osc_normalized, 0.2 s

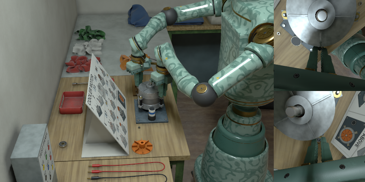R 540 -35 117, 0 1 -100, 84 54 0, 9. L 438 73 118, 1 -1 -100, -84 -54 0, 9. Base. Camera 635 1354 946, -5 -84 -53, -100 7 -1

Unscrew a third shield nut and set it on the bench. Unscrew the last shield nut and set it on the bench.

[0.017, 0.016, 0.001, 0.012, -0.001, 0.705, 0.88, -0.010, -0.011, 0.000, -0.001, 0.000, 0.706, 0.88, 0.000, 0.000, 0.000]
